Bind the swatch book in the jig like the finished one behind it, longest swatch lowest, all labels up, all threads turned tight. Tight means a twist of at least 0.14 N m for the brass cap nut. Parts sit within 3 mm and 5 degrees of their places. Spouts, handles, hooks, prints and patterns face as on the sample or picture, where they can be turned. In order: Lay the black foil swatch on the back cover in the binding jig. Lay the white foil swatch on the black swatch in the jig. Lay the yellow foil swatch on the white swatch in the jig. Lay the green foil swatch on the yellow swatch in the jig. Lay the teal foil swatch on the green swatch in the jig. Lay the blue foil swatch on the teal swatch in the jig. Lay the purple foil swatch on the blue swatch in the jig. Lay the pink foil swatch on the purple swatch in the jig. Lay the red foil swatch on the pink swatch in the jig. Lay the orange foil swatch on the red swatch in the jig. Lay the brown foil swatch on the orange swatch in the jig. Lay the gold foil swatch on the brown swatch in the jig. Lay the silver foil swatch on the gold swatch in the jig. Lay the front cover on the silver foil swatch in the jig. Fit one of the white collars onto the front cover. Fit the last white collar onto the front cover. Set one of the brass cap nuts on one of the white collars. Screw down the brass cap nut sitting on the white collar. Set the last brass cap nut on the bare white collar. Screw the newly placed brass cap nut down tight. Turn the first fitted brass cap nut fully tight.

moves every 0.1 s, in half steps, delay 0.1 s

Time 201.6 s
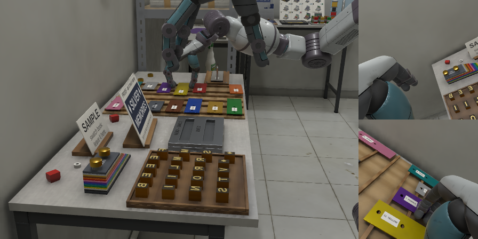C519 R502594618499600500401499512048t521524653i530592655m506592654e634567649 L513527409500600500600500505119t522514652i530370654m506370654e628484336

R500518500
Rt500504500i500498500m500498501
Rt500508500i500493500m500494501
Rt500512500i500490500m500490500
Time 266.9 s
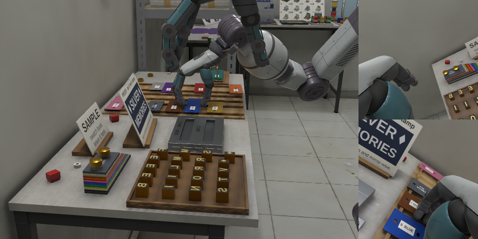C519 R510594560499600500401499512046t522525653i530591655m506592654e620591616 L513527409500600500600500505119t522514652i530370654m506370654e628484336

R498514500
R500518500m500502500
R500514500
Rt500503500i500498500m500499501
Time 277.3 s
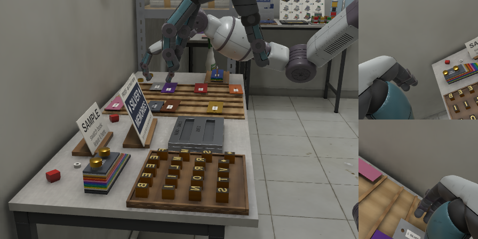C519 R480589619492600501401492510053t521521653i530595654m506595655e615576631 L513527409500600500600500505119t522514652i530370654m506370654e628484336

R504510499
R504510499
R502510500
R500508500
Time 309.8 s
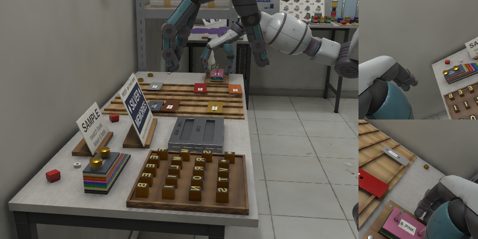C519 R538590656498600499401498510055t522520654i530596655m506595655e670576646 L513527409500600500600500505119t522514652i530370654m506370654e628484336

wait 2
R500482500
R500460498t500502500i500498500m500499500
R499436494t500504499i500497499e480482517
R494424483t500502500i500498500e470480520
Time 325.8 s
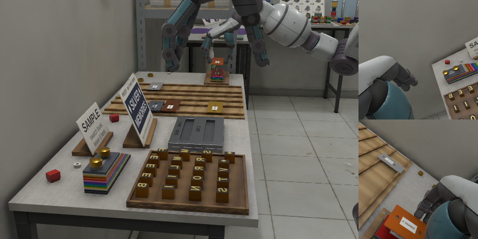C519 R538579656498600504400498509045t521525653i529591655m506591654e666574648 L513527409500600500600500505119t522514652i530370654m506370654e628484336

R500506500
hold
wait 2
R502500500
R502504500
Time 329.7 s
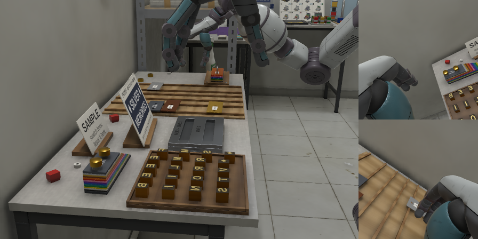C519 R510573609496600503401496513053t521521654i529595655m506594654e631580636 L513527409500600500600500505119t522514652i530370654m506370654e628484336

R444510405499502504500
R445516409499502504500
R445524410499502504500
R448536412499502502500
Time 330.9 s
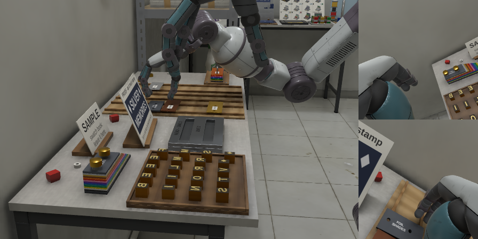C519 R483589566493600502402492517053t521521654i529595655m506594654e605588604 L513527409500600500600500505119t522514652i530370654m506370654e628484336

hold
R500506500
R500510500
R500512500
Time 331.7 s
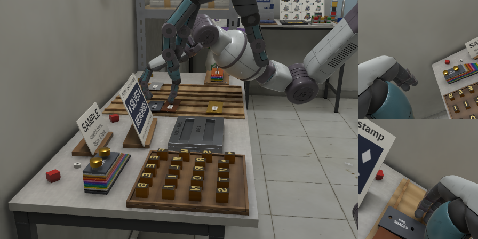C519 R483592566491600501402491516053t521521654i529595655m506594654e607589604 L513527409500600500600500505119t522514652i530370654m506370654e628484336

R500506498
R500506500
R500504500
R500500500
hold
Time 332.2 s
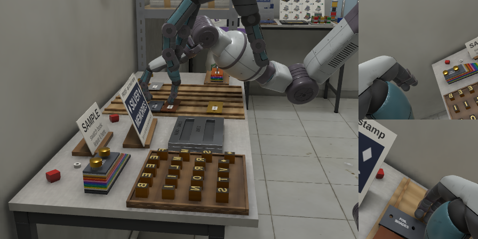C519 R483592566492600501402492516052t521522653i529595655m506594654e607589604 L513527409500600500600500505119t522514652i530370654m506370654e628484336

hold
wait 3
R500502500
R504504499
R514504499
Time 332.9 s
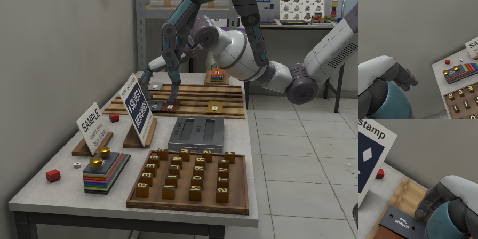C519 R483592566492600501402492516052t521522653i529595655m506594654e607589604 L513527409500600500600500505119t522514652i530370654m506370654e628484336

R522504497
R528504495t500498500
R528504495t500497500
R518504498
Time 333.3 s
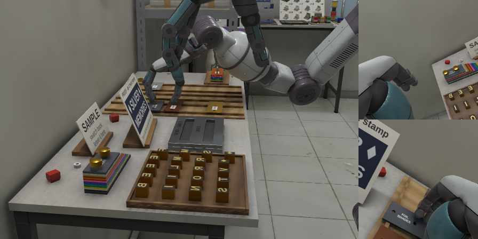C519 R487592565492600501402491516051t521523653i529595655m506594654e609591604 L513527409500600500600500505119t522514652i530370654m506370654e628484336

R510504498t500496500
R504496499
R506490499t500498500
R517488492499500496500t500501500i500499500m500499500
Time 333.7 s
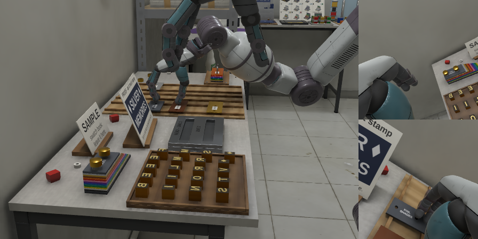C519 R489592564492600501402492516053t521521653i529595655m506594654e611592605 L513527409500600500600500505119t522514652i530370654m506370654e628484336

R531492484498500492500
R537496483500500490500
R535498483500500490500t500501500
R520498489
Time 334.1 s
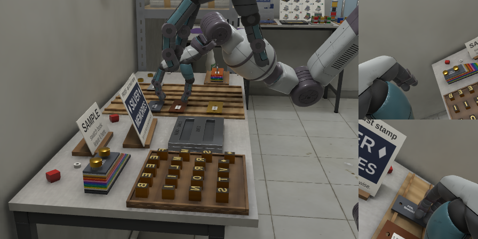C519 R495590562496600500401496517052t521522653i529594655m506594654e611592604 L513527409500600500600500505119t522514652i530370654m506370654e628484336

R507500496
hold
hold
R500508500
R502518500500498498500
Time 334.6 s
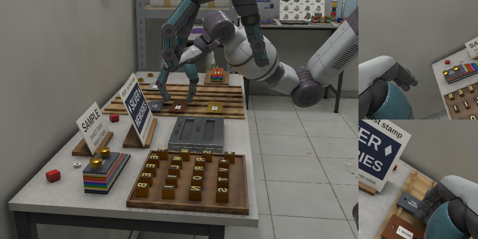C519 R498590561499600500401499517051t522522653i529594655m506594654e612592604 L513527409500600500600500505119t522514652i530370654m506370654e628484336

R502524500
R500524500
R500522500
R500518500
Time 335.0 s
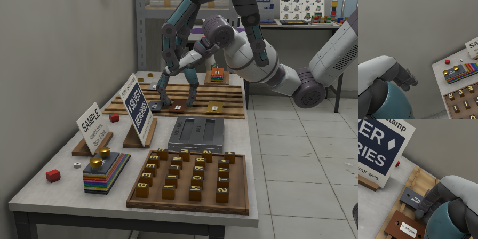C519 R498595560500600500401500516051t522522653i529594655m506594654e613593603 L513527409500600500600500505119t522514652i530370654m506370654e628484336

R500510500
hold
Rt500503500i500496500m500496500
Rt500506500i500493500m500493500
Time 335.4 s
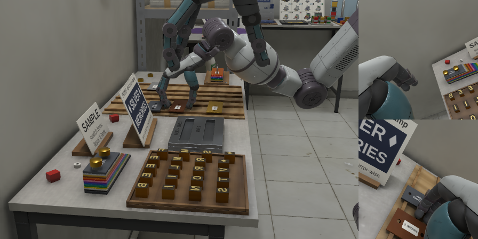C519 R498596560500600500401500516051t521523653i529594655m506594654e614594603 L513527409500600500600500505119t522514652i530370654m506370654e628484336

Rt500509500i500490500m500490500
Rt500503500m500489500
Ri500499499m500500499
hold
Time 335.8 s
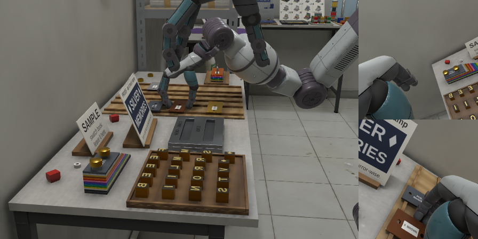C519 R498596560500600500401500516044t521523653i529588655m505587656e614594603 L513527409500600500600500505119t522514652i530370654m506370654e628484336

hold
R500506500
R500504500
hold
R500496500
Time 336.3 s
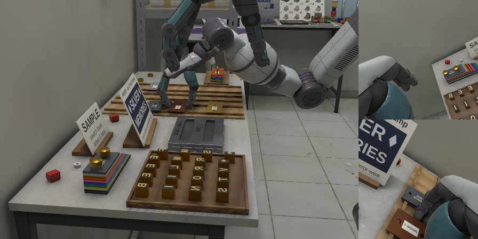C519 R498596560500600500401500516045t521523653i529589654m506589654e614594603 L513527409500600500600500505119t522514652i530370654m506370654e628484336

R500482500
R500456502
R503432503
R508416517e467472518
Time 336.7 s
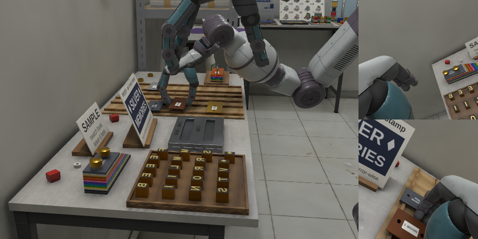C519 R498592561499600500401499516045t521523653i529589654m506589654e612593603 L513527409500600500600500505119t522514652i530370654m506370654e628484336

R515410537
R521416563
R531436583
R536458598
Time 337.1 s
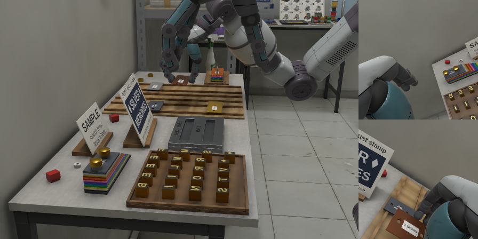C519 R501574568499600500401499516045t521523653i529589654m506589654e607587609 L513527409500600500600500505119t522514652i530370654m506370654e628484336

R540478605500498500500
R541492607
R541498607
R539500608
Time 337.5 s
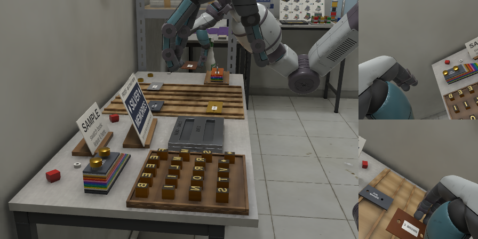C519 R509568589499600500401499515045t521524653i529589654m506589654e616584622 L513527409500600500600500505119t522514652i530370654m506370654e628484336

R538502606501498498500
R540502605
R541502607
R541502607500500500500
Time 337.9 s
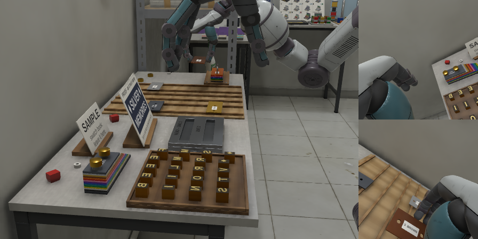C519 R518568612499600500401499514045t521524653i529589654m506589654e630582633 L513527409500600500600500505119t522514652i530370654m506370654e628484336

R539502608
R539502608500498500500
R539502608
R539502602502500500500e551486525
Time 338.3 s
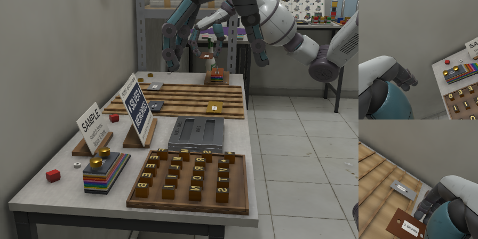C519 R526568635499600499401499513045t521524653i529589654m506589654e644578642 L513527409500600500600500505119t522514652i530370654m506370654e628484336

R535502592e541490517
R528502573
R520502555
R512502534
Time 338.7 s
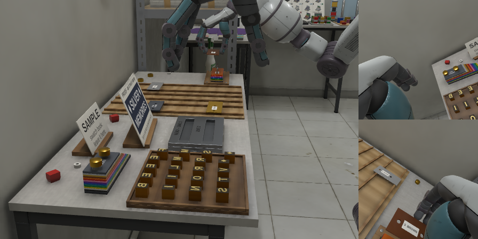C519 R534568655499600500401499512045t521524653i529589654m506589654e653576646 L513527409500600500600500505119t522514652i530370654m506370654e628484336

R506500515
hold
hold
hold
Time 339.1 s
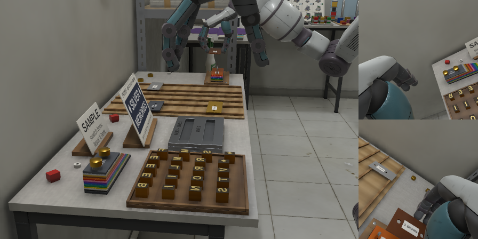C519 R535568659499600500401499513045t521524653i529589654m506589654e655575647 L513527409500600500600500505119t522514652i530370654m506370654e628484336

hold
R503516489499498496500
R509532479501496494500
R511542479
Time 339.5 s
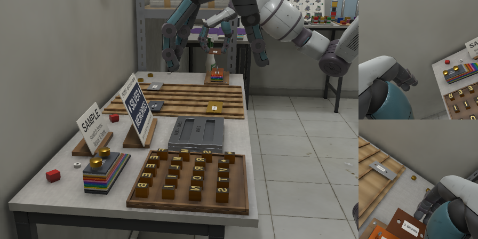C519 R536569658500600500401500512045t521524653i529589654m506589654e655575647 L513527409500600500600500505119t522514652i530370654m506370654e628484336

R509540485
R506532492
R503526497
R500518498
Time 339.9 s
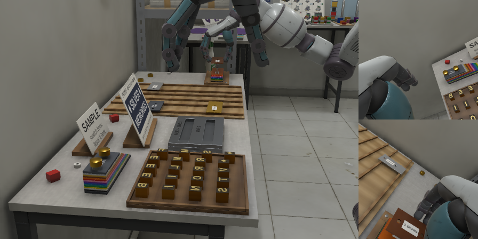C519 R538578655502600501401502511045t521524653i529589654m506589654e659578644 L513527409500600500600500505119t522514652i530370654m506370654e628484336

R500512498
R500506500
hold
hold
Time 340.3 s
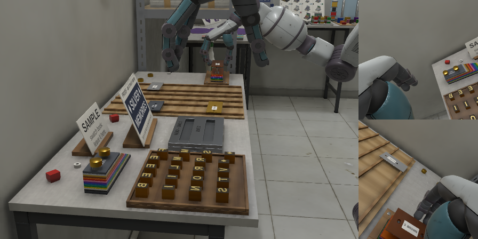C519 R538580655502600500401502511045t521524653i529589654m506589654e660579644 L513527409500600500600500505119t522514652i530370654m506370654e628484336

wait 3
R500502500
R500504500
R500508500
R500514500
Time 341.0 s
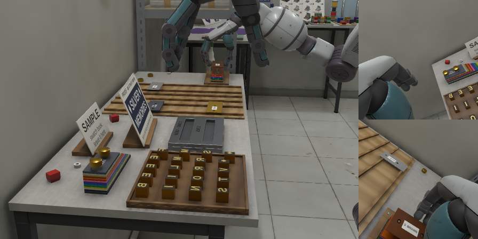C519 R538581655502600500401502511045t521524653i529589654m506589654e661579643 L513527409500600500600500505119t522514652i530370654m506370654e628484336

R500520500
R500522500
R498524500
R498522500t500502500i500499500
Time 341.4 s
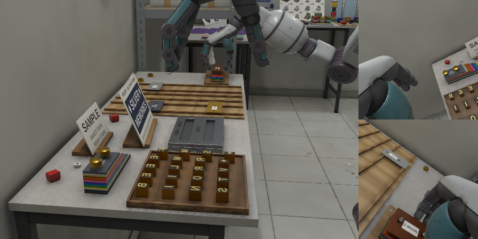C519 R538585655502600500401502511045t521524653i529589654m506589654e662580642 L513527409500600500600500505119t522514652i530370654m506370654e628484336

R500514500t500501500
Rt500499500i500501500m500501500
hold
Rt500499500i500501500m500502500
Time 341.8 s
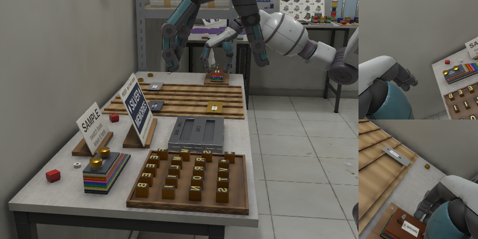C519 R538588655502600500401502511047t521523653i529590654m506590654e663581641 L513527409500600500600500505119t522514652i530370654m506370654e628484336

Rt500499500i500502500
Rt500497500i500505500m500505500
Rt500498500
hold
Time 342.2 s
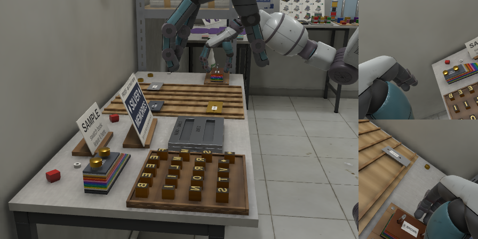C519 R538588655502600500401502511052t521521653i529593654m505593654e663581641 L513527409500600500600500505119t522514652i530370654m506370654e628484336

hold
Ri500501500m500501500
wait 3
R500482500
R500460498e484492510
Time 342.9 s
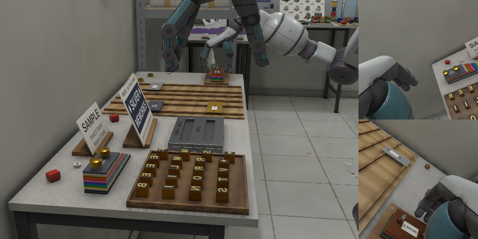C519 R538588655502600500401502511055t521520653i530596654m505596654e663581641 L513527409500600500600500505119t522514652i530370654m506370654e628484336

R499436486e475486514
R498428466t500502500i500499500m500498500e468484514
R494440434t500503500m500499500
R491468403t500504500i500498500
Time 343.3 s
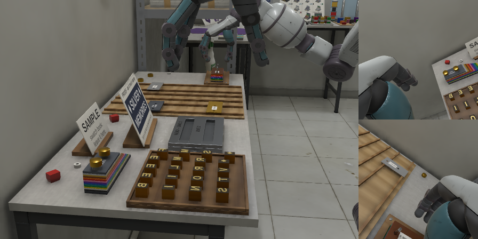C519 R537574650502600501401502511054t521521653i530595654m505595654e658579644 L513527409500600500600500505119t522514652i530370654m506370654e628484336

R488490390498500500500t500501500i501500500
R487498388i500499500m500499500
R489504387498502500500t500499500e465526465
R489504387e460528462
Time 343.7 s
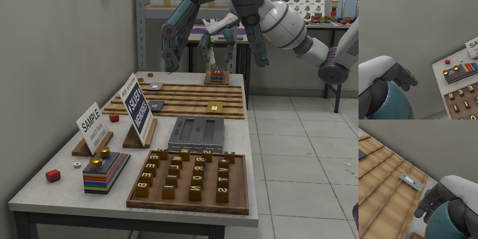C519 R535572627502600500401501511051t521523653i530594654m505594654e652581641 L513527409500600500600500505119t522514652i530370654m506370654e628484336

R489506387e459526460
R489506387499502502500e457524459
R489506387e456526455
R489510389e453526452
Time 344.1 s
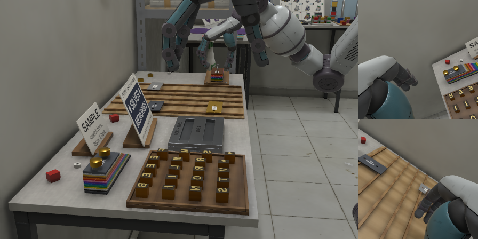C519 R532573603500600500401500513051t521522653i530594654m505594654e643586632 L513527409500600500600500505119t522514652i530370654m506370654e628484336

R488516392
R488528392500502500500
R488538394
R490546400499502502500
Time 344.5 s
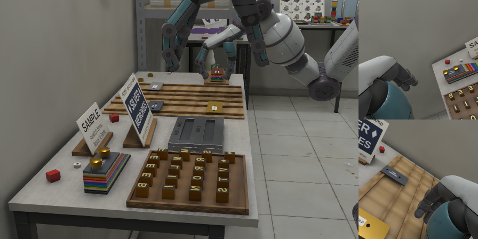C519 R530578579500600500401500514051t521522653i530594654m505594654e634592622 L513527409500600500600500505119t522514652i530370654m506370654e628485336

R490548410
R493546419
R493534438
R496526458
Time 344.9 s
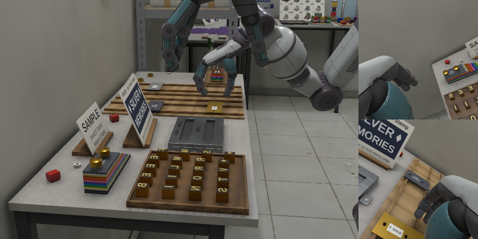C519 R528587561499600500401499515051t521522653i530594654m505594654e632598610 L513527409500600500600500505119t522514652i530370654m506370654e628484336

R497512480
R501504494
hold
hold
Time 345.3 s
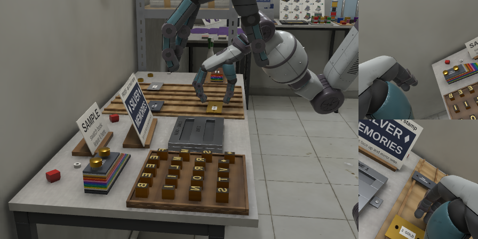C519 R528589557499600500401499515051t521522653i530594654m505594654e631600606 L513527409500600500600500505119t522514652i530370654m506370654e628484336

R497510503
R495522505
R497526505
R499524502
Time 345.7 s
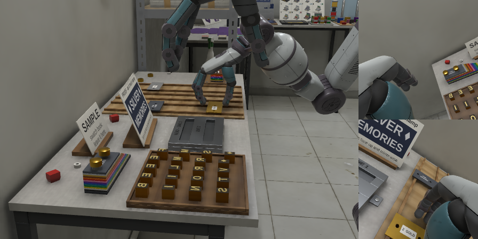C519 R527592557499600500401499515051t521522653i530594654m505594654e633600606 L513527409500600500600500505119t522514652i530370654m506370654e628484336

R500522500
R500518500
R500510500
R500510500t500503500i500497500m500497500
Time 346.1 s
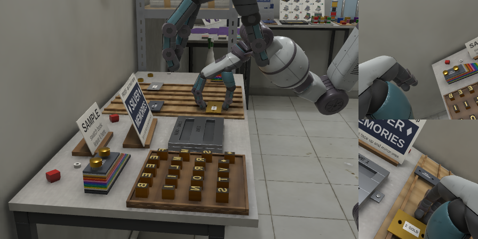C519 R527595557499600500401499515051t521523653i530594654m505594654e635601607 L513527409500600500600500505119t522514652i530370654m506370654e628484336

Rt500507500i500494500m500493500
Rt500510500i500491500m500491500
Rt500512500i500490500m500489500
Rt501502500i500501500m500501500
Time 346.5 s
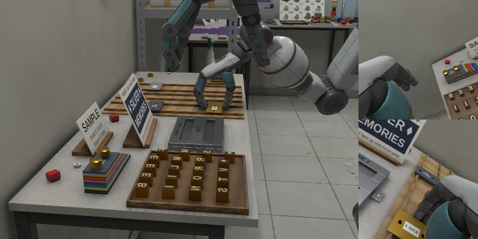C519 R527595557500600499401500515044t521524654i530588655m505588655e635601606 L513527409500600500600500505119t522514652i530370654m506370654e628484336

Rt501503499i500501499
hold
R500506500t501506499i500498500m500498499
hold
hold
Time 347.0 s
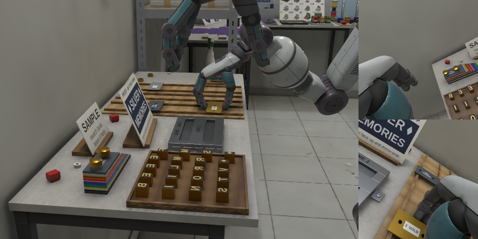C519 R527596557500600499401500515045t521524653i530589655m505589654e635601606 L513527409500600500600500505119t522514652i530370654m506370654e628484336

R498496500
R498482500
R500460502
R501436504
R502420516
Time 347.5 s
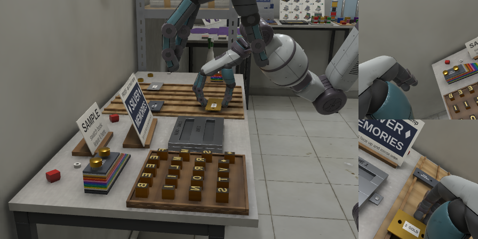C519 R527592558499600500401499515044t522525653i530590655m505589654e633600606 L513527409500600500600500505119t522514652i530370654m506370654e628484336

R505410536e450468524
R507418562
R506436585500498500500t499504500i500497500
R508458599
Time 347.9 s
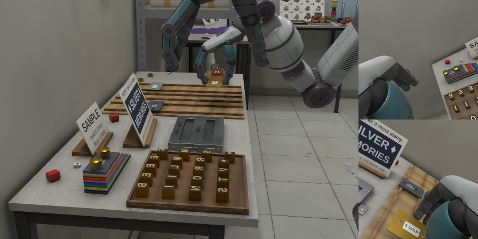C519 R528574565499600500401499515044t522525653i530590655m505589654e624594611 L513527408500600500600500505119t522514652i530370654m506370654e628484336

R510474607
R510490609
R509498611
R509502611502500500500
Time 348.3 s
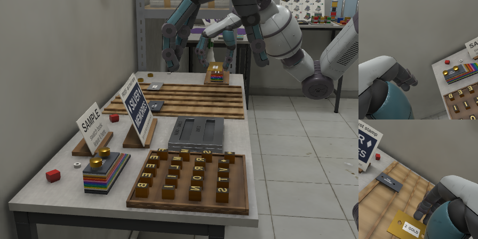C519 R529568587499600499401499514044t521524654i530589655m505589654e630590623 L513527409500600500600500505119t522514652i530370654m506370654e628484336

R509502611
R509502611
R509500611
R510500609502498500500e541484531
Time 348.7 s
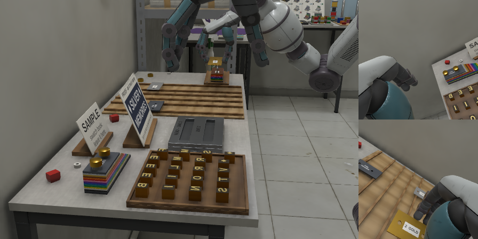C519 R531568611499600500401499514044t521524654i530589655m505589654e641586633 L513527409500600500600500505119t522514652i530370654m506370654e628484336

R510502609
R508502609
R509502611
R509502605
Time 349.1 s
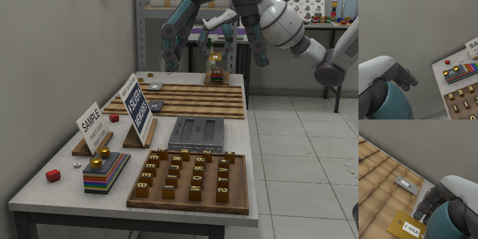C519 R533568634499600500401499512044t521524654i530589655m505589654e649582639 L513527409500600500600500505119t522514652i530370654m506370654e628484336

R507502597
R507502579e512488514
R504500557
R502500533
